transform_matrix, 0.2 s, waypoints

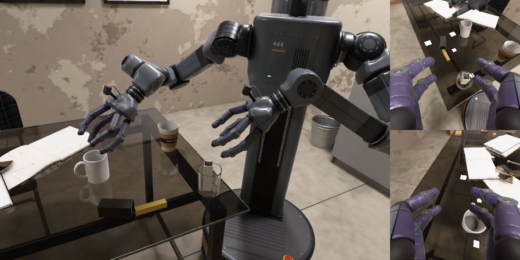R 547 -533 945, 70 -41 -59, -51 -86 0, 68, tips 22 -44 176, 22 43 176, -22 43 176, -22 -44 176. L 462 -151 989, 20 -74 -64, -97 -26 0, 90, tips 22 54 176, 22 -55 176, -22 -54 176, -22 55 176. Camera 1164 -15 1381, -85 -26 -46, -31 95 4
right matrix: 0.509 -0.506 0.697 0.547 -0.302 -0.863 -0.406 -0.533 0.806 -0.004 -0.592 0.945; gripper: 0.068; thumb: 0.022 -0.044 0.176; index: 0.022 0.043 0.176; middle: -0.022 0.043 0.176; ring: -0.022 -0.044 0.176
left matrix: 0.168 -0.966 0.198 0.462 -0.619 -0.260 -0.741 -0.151 0.767 0.001 -0.642 0.989; gripper: 0.090; thumb: 0.022 0.054 0.176; index: 0.022 -0.055 0.176; middle: -0.022 -0.054 0.176; ring: -0.022 0.055 0.176

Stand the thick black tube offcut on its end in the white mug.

right matrix: 0.486 -0.631 0.604 0.566 -0.398 -0.776 -0.490 -0.512 0.778 -0.002 -0.628 0.933; index: 0.022 0.044 0.176
left matrix: 0.167 -0.966 0.197 0.462 -0.619 -0.259 -0.742 -0.151 0.767 0.002 -0.641 0.989; middle: -0.022 -0.055 0.176
